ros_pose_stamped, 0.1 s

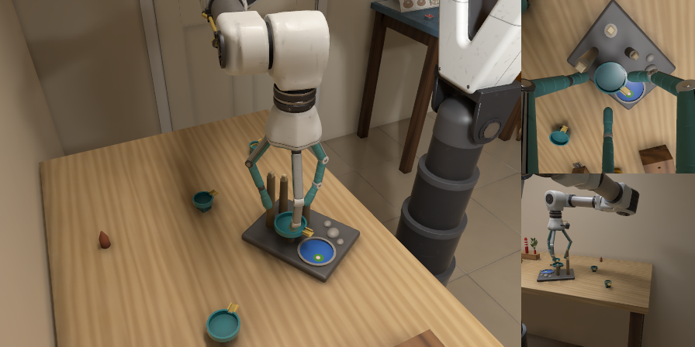R 389 67 94, 0 0 -100, -75 66 0, 63, tips 0 -38 199, 33 19 199, -33 19 199. Base. Camera 599 574 588, -24 -76 -61, -95 30 0
pose: {position: {x: 0.3889, y: 0.0665, z: 0.0941}, orientation: {x: 0.412, y: -0.911, z: -0.002, w: 0.000}}
gripper: {position: 0.0633}
thumb: {thumb_x: 0.0000, thumb_y: -0.0381, thumb_z: 0.1990}
index: {index_x: 0.0331, index_y: 0.0191, index_z: 0.1991}
middle: {middle_x: -0.0329, middle_y: 0.0188, middle_z: 0.1989}
base: {forward: 0.0000, left: 0.0000, turn_left: 0.000}

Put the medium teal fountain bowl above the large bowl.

pose: {position: {x: 0.4269, y: 0.1012, z: 0.1172}, orientation: {x: 0.552, y: -0.834, z: -0.001, w: -0.001}}
gripper: {position: 0.0646}
thumb: {thumb_x: 0.0000, thumb_y: -0.0383, thumb_z: 0.1990}
index: {index_x: 0.0330, index_y: 0.0187, index_z: 0.1992}
middle: {middle_x: -0.0339, middle_y: 0.0198, middle_z: 0.1999}
base: {forward: 0.0000, left: 0.0002, turn_left: 0.000}
